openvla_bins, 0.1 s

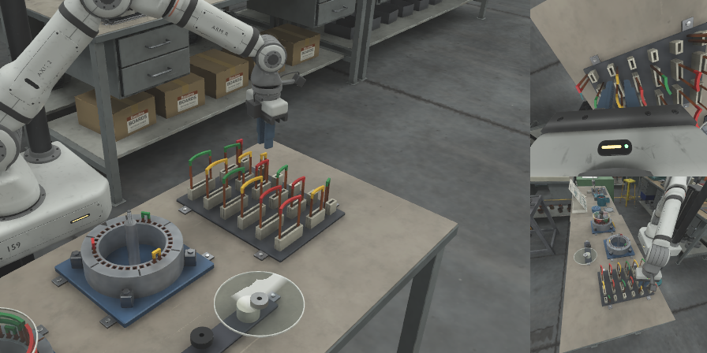R 0 -87 1445, -3 84 53, 56 46 -69, 19. Camera 1675, 3 -84 -54

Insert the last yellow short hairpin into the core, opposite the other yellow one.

126 133 132 128 126 126 44
